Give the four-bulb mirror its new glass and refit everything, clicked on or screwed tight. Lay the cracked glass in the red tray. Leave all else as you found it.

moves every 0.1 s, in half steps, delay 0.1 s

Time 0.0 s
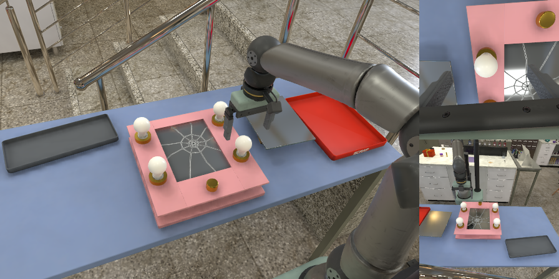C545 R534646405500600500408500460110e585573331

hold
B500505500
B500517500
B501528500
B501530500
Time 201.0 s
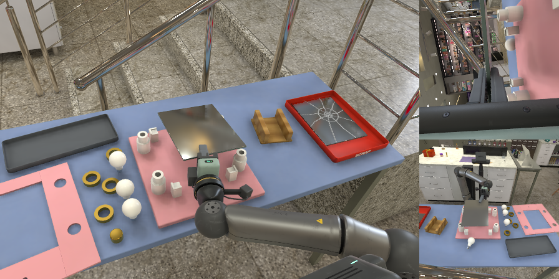C545 R504655395491515598501599485005e599640320

R486538492
R502522501
R502506501
hold
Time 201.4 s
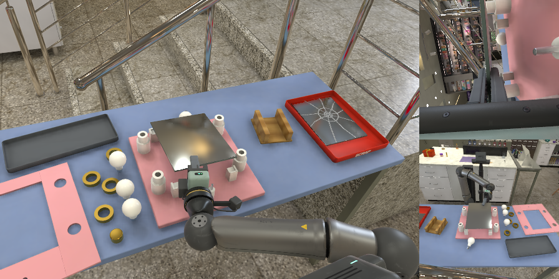C545 R500662394491515598501599485005e594639320

hold
R501512498506498501500
R501526498508498501500
R501528498
R500522500
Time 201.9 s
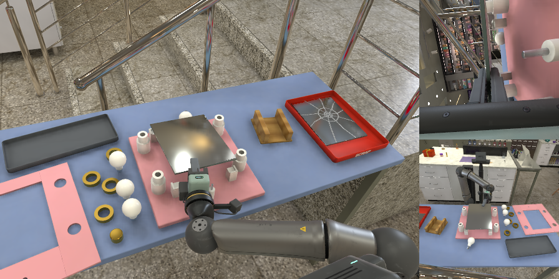C545 R500666393490513599501599487005e593639319

R505512504504500502500
R508504508
R506498507
R503498508504500500500
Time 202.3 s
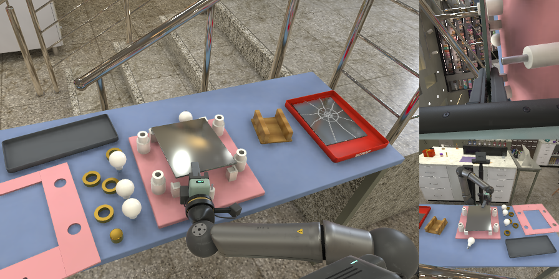C545 R501668394490513599500599487005e593639319

R503504508506500496500
R501508507508500491500
R497506507
R492500509501502498511
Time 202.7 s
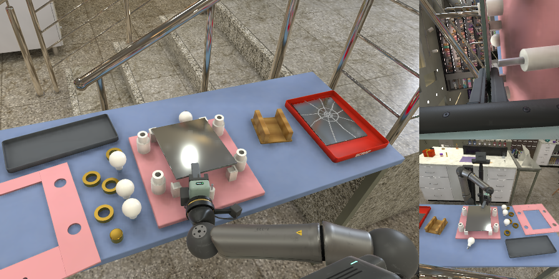C545 R501670394490511599504599489005e592639319

R492498509
R495498507503500499513
R498496504
R498496504502500501514
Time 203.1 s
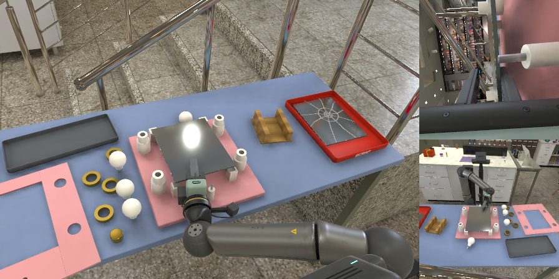C545 R500670395491511599505599489030e591639319

R498496504
R498496504500500500514
R498498506
R498498504500500500514
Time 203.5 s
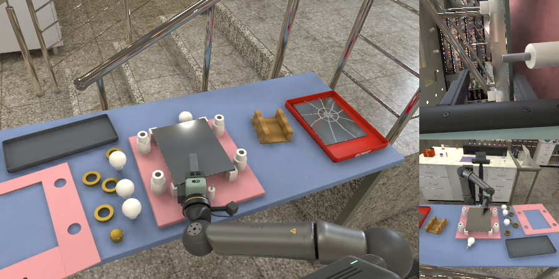C545 R500669396491511599505599489058e590639319

R498498504
R499496502500500500513
R498496504
hold
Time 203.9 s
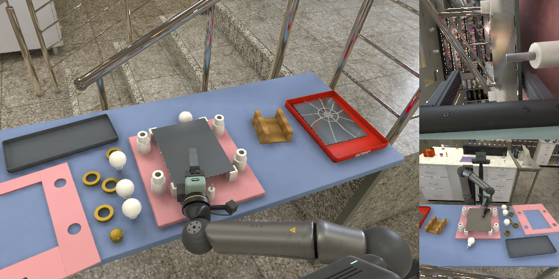C545 R499668396491511599505599489085e590639319

hold
hold
R503500488
R504500476
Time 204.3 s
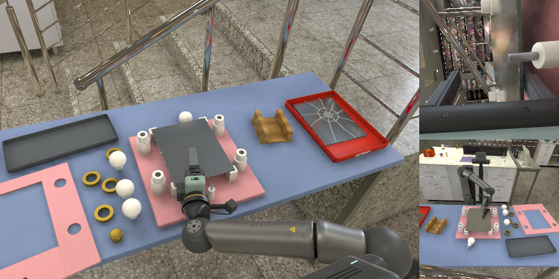C545 R499668396491511599505599489085e590639319

R504500460
R503500451
R503500451
R503498458
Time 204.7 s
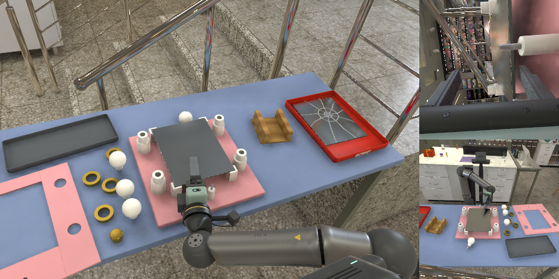C545 R500668387491511599505599489085e592639319

R503488467e508500506
R502480475e509500508
R501476487
R501478494
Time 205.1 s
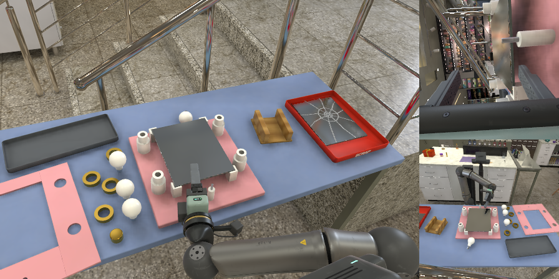C545 R501665380491511599505599489085e594639320

R501486498
hold
R500500500
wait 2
R500494500
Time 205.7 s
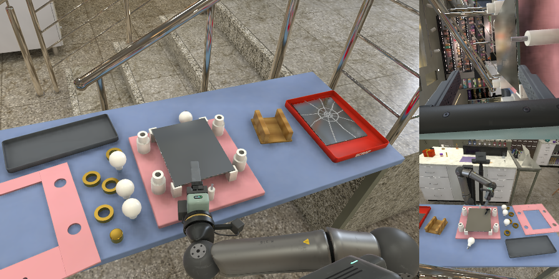C545 R501663380491511599505599489085e595639320

R500484500e500486500
R500474500e500472500
R500466500e500462500
R500458500e500460500
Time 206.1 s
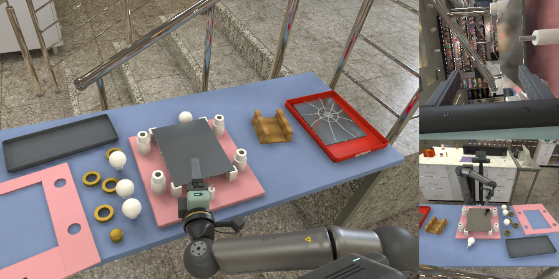C545 R501658380491511599505599489085e595634320

R500450500e503460499
R500454500e503460499
R500458500e500460500
R500462500e500460500
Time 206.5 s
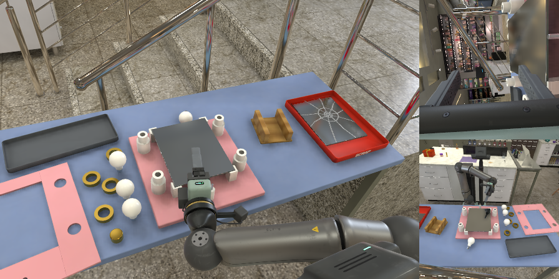C545 R501648380491511599505599489085e595626320

R500462500e500460500
R500460500e500460500
R500460500e500460500
R500460500e500460500
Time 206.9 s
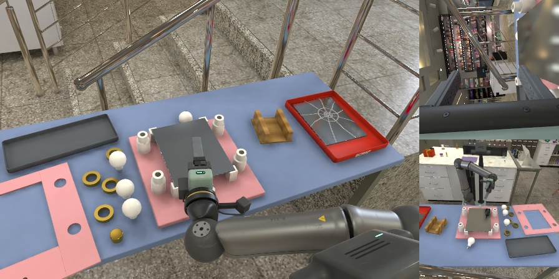C545 R501640380491511599505599489085e595619320

R500462500e500460500
R500460500e500460500
R500462500e500460500
R500462500e500460500
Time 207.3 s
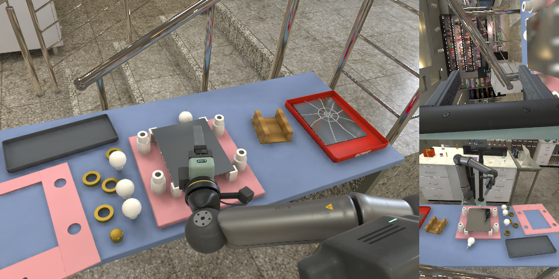C545 R501630380491511599505599489085e595608320

R500460500e500460500
R500458500e500460500
R500460500e500460500
R500462500e500460500
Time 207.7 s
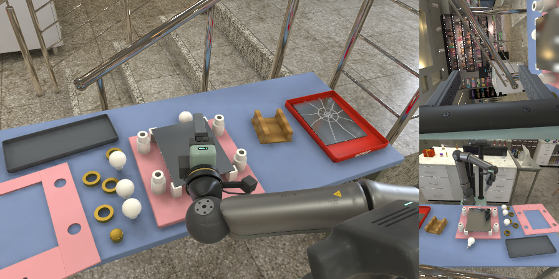C545 R501622380491511599505599489085e595599320

R500460500e500460500
R500460500e500460500
R500466500e500460500
R500474500e497460501
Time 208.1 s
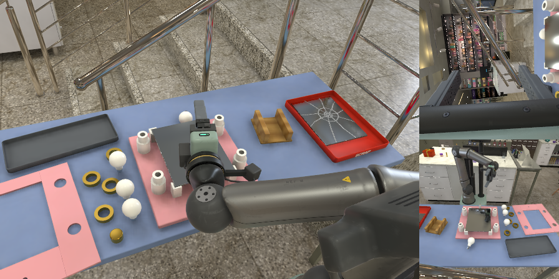C545 R501614380491511599505599489085e595592320

R500482500e497470501
hold
hold
hold
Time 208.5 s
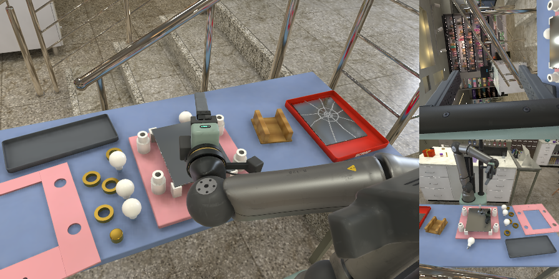C545 R501610380491511599505599489085e595586320

hold
hold
R500498500
R500494500
R500484500e500486500
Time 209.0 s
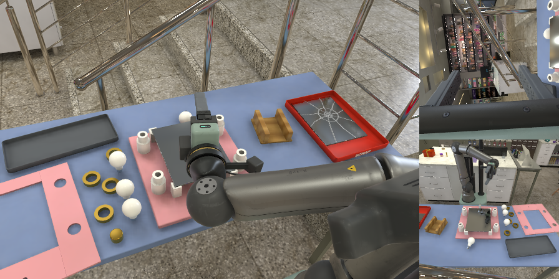C545 R501610380491511599505599489085e595587320

R500474500e500472500
R500464500e500462500
R500458500e500460500
R500448500e503460499
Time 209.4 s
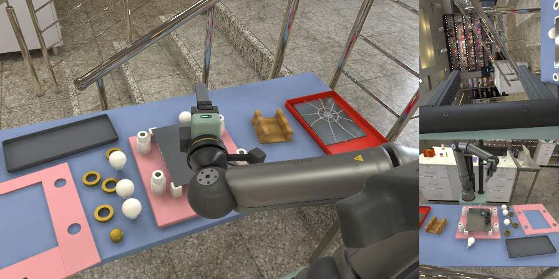C545 R501603380491511599505599489085e595581320

R500452500e501460498
R500458500e500460500
R500462500e500460500
R500462500e500460500
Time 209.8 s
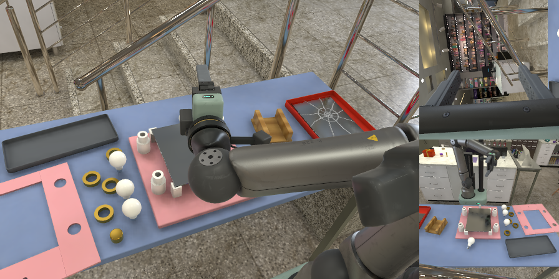C545 R501592380491511599505599489085e595570320

R500460500e500460500
R500460500e500460500
R500460500e500460500
R500462500e500460500
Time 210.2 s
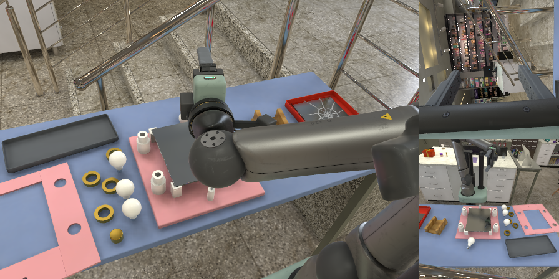C545 R501584380491511599505599489085e595564320

R500460500e500460500
R500462500e500460500
R500460500e500460500
R500460500e500460500
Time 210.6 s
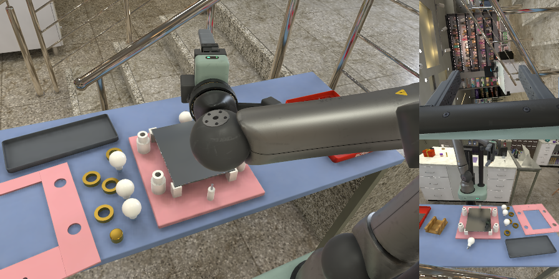C545 R501576380491511599505599489085e595555320

R500458500e500460500
R500460500e500460500
R500460500e500460500
R500460500e500460500
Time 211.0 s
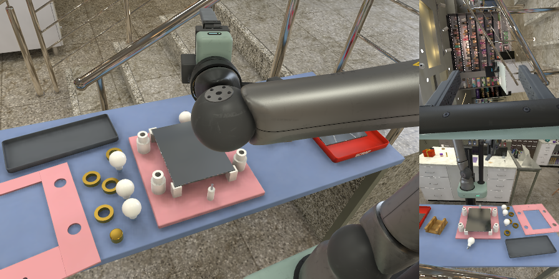C545 R501565380491511599505599489085e595544320

R500462500e500460500
R500466500e500460500
R500472500e497460501
R500482500e497472501
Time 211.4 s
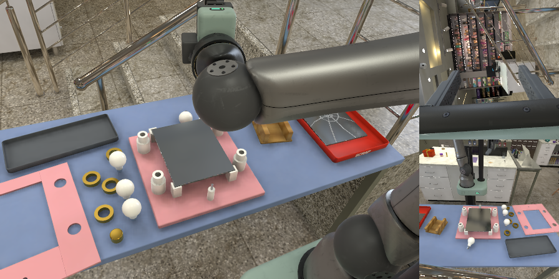C545 R501558380491511599505599489085e595535320

hold
hold
hold
hold
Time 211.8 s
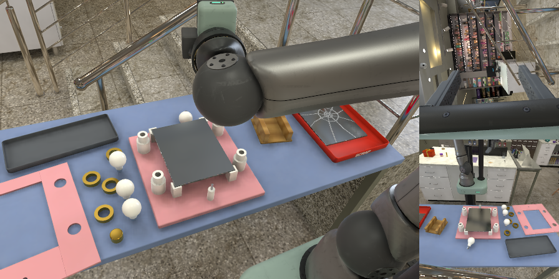C545 R501557380491511599505599489085e595534320

hold
R481522498497502503500
R462548497491506505500
R446570494483512510500
R443582491474518515503
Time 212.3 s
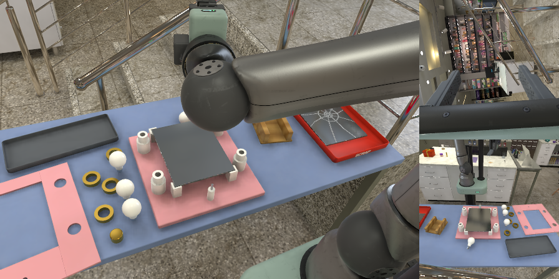C545 R495564379494516599501599484085e584533319

R439588489469522517500
R437590490466524518504
R439590491464524517500
R439590489464524519500
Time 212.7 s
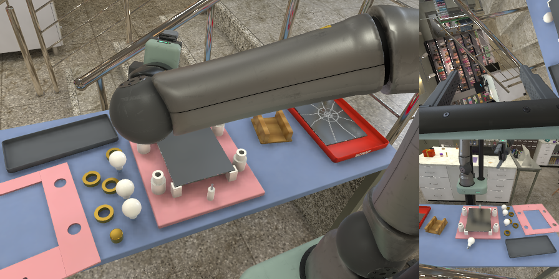C545 R484581378506535593486593466089e567533319

R438588487465524520500
R436588486465524520503
R436588488465524520500
R436588488465524520500
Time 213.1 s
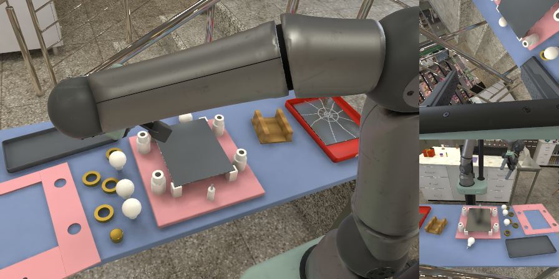C545 R468603374516563576463575446092e543540321

R435588485465524520500
R435586485464524519500
R435586485464524519500
R435586485465524520500
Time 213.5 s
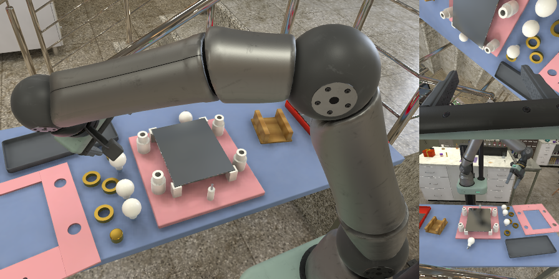C545 R456620372518581556444555438092e531546325

R433586484465524520500
R433584484465524520500
R431584484465524520500
R431582484465522520500
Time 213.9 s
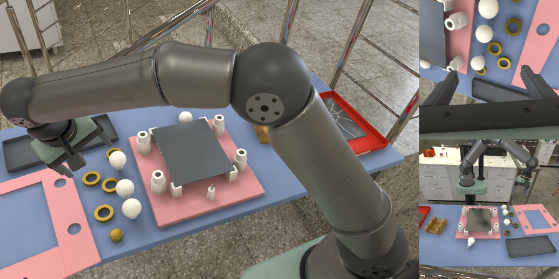C545 R439642368512596527424526440092e515560335

R433582484468520519500
R434582487473520517500
R446576490482514512500
R464570493489506506500
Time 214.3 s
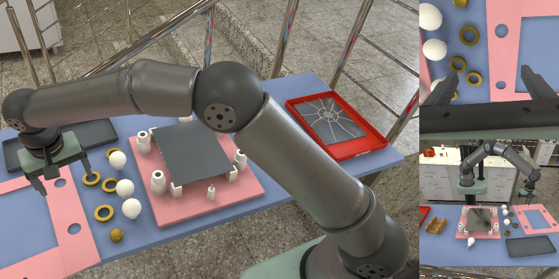C545 R424660365502600504413504450092e505573343

R482556497494502504500
R494544499
R500522500
hold
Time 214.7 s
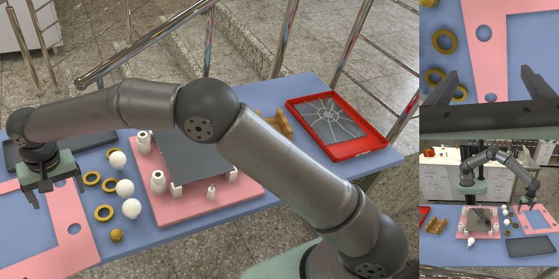C545 R420670364500600500412500452092e502578345

hold
hold
hold
R500522500
R500546500
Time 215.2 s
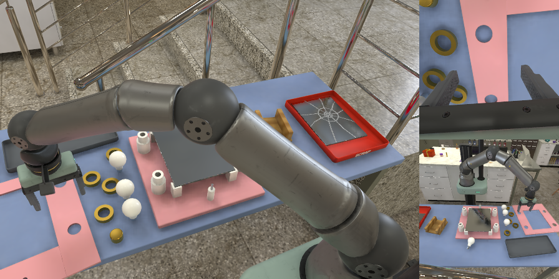C545 R421671364500600500412500452092e502578345

R499556502
R499552502
R500546500
R500538500
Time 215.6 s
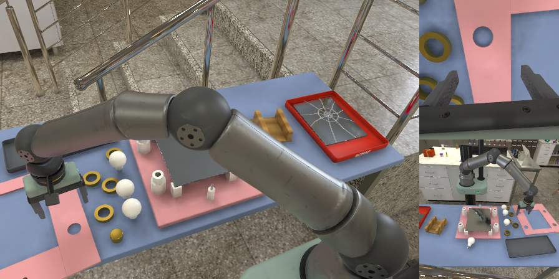C545 R421682364500600500412500452092e500583346

R500532500
R500528500
R500518500
hold
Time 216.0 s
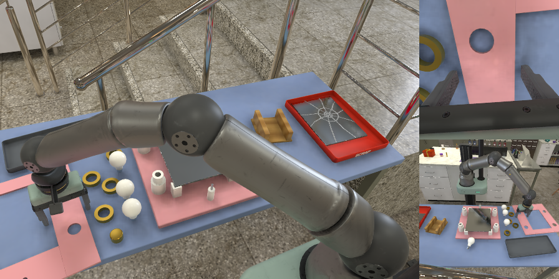C545 R421690364500600500412500452092e498587346

R499502502502500501460
R499502502502500501460
R500502500500500500460
R500502500500500500490
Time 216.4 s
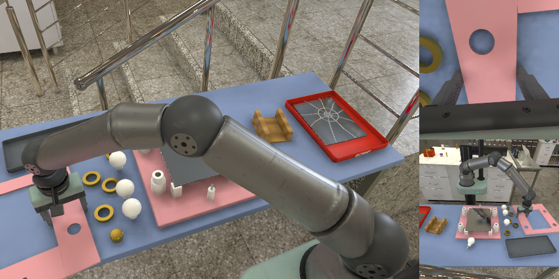C545 R421690364500600501412500452077e498587346

R500498500500500500490
R500480500500500500490
R500458500
R498446499
R500444500
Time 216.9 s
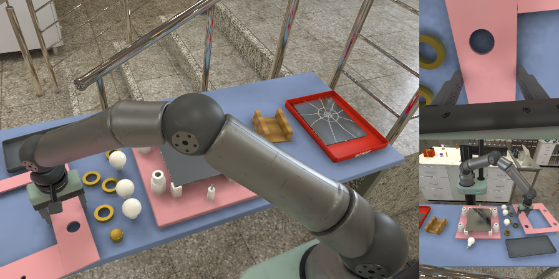C545 R421686364500600501412501452077e498585345

R500444500
R500444500
R502444501
R507444505
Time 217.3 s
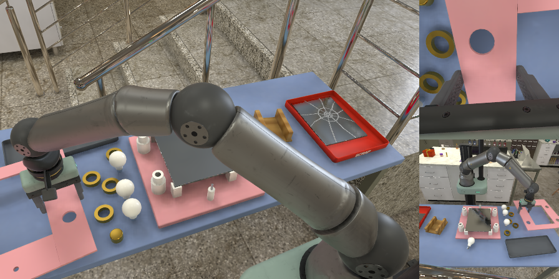C545 R421673364500600501413501452077e502578344

R536456518
R565470532497502501500
R582482542
R585494545500504500500
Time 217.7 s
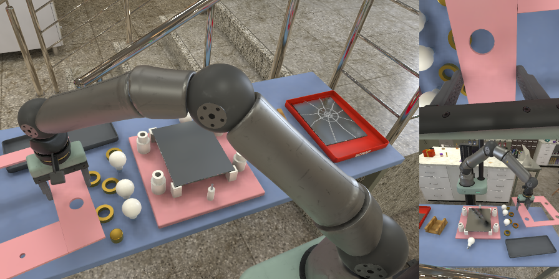C545 R428665368500600501412500452077e508570346

R586500543
R586498543
R588498544497502501500
R586498543499504502500
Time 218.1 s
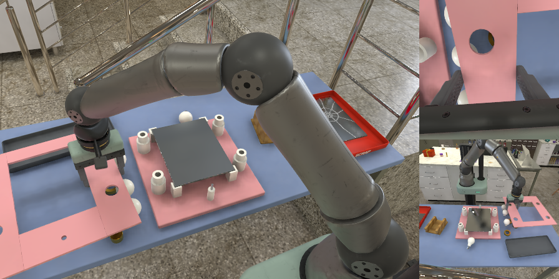C545 R450664379500600501412500453077e523558350

R585498545500504500500
R586498543500504500500
R585498545
R586498543500504500500
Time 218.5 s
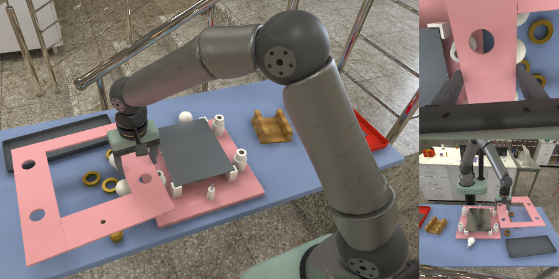C545 R469664389500600501410500456077e534551352

R586500543
R586500543497504501500
R585498545
R587498546500502500500
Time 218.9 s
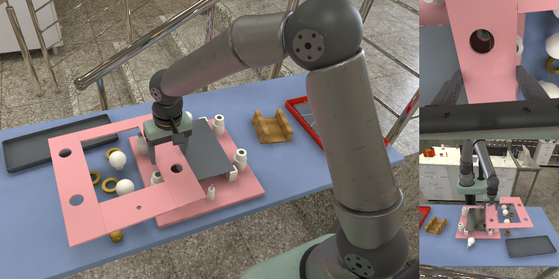C545 R488664398500600500409500458077e543547355

R586498543500504500500
R586498543
R586498543
R586498543500504500500
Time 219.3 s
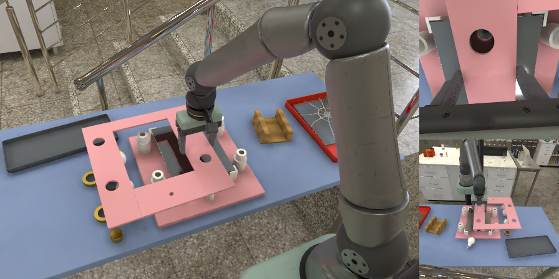C545 R507664408500600500409500459077e552545357

R586500543
R580502543
R564508534499502502500
R543512521
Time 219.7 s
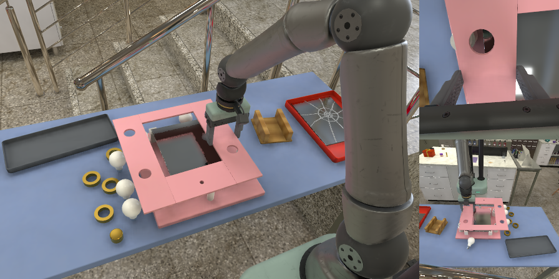C545 R525664418500600500408501461077e558544360

R520510509
R506502502
hold
hold
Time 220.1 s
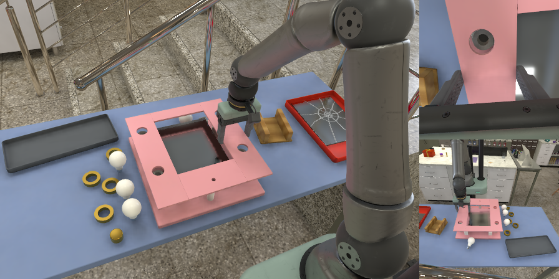C545 R529666419501600500408501462077e559545361

R497508501
R497516501501502503500
R499512502
R500502500499500502500
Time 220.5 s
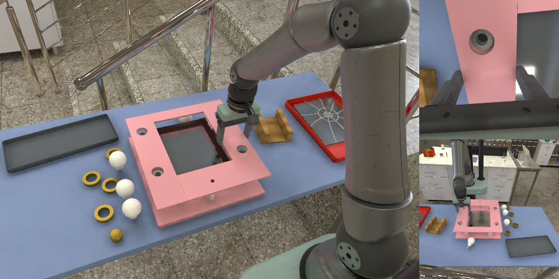C545 R529668420500600501407500462077e558546362

hold
hold
R501504498
R501510498
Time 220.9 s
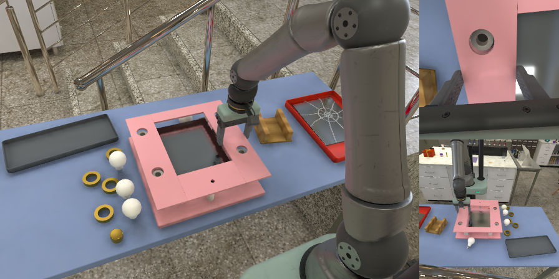C545 R529668420500600501407500462077e558546362

R498512499
R498508499
R500504500
hold
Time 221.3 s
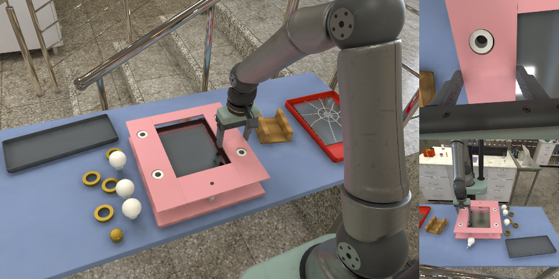C545 R529671420500600501407500462077e557546363

hold
hold
R498508499
R498518499
R500522500
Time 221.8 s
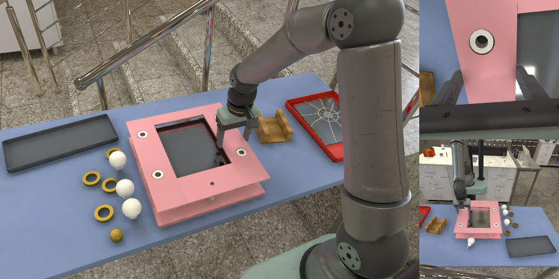C545 R529672420500600501407500462077e557547365

R500518500
R501510498
hold
hold
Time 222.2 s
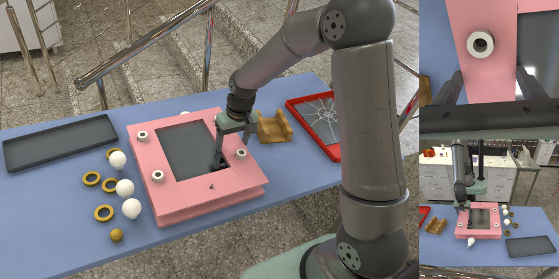C545 R529676420500600501407500462077e556548366

hold
R500502500500500500517
hold
hold
